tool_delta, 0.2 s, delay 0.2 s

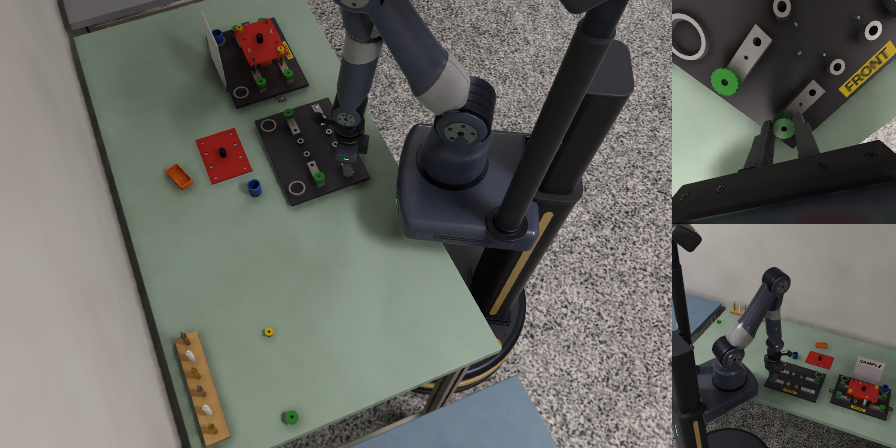R 25 1269 891, 0 100 0, 16 0 99, 25. Base. Camera 2134, 0 87 50, 100 1 0

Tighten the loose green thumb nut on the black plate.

R500500500500500604494 B500500500
